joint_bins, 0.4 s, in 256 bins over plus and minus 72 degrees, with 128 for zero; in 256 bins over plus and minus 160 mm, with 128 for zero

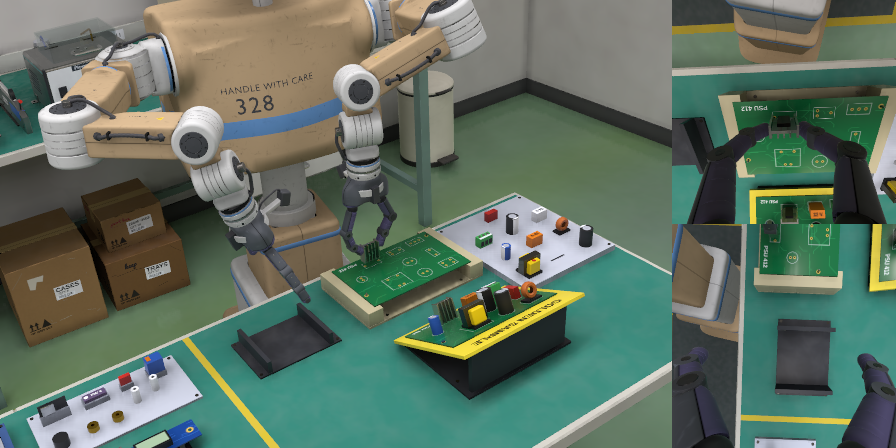R joints 95 30 -93 97 -72 14 148, 393 -139 112, -8 33 -94, 98 19 -2, 126, tips 0 -91 135, 0 90 136. L joints 104 -1 -108 100 -69 9 111, 331 56 80, 0 0 -100, -18 98 0, 28, tips 0 23 145, 0 -22 146. Torso joints 480. Base. Camera 1539 -428 898, -81 28 -51, 38 92 -8

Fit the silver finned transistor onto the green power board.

128 128 128 128 128 128 128 255 128 128 128 128 128 128 128 128 128 127 128 129 127 27 128 128 128 128 128 128 128 128 128 128
